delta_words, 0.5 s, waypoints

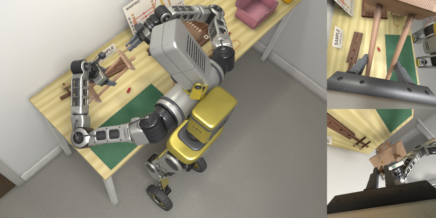R -77 1218 938, -69 56 -45, 38 -25 -89, 16. L -169 1330 843, 48 82 31, 55 0 -84, 72. Base. Camera 1557, 6 89 46, 100 -6 0

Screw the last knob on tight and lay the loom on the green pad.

R right 6 down 9 near 6 tipaway 0 close 8 L up 1 close 8 B500500500
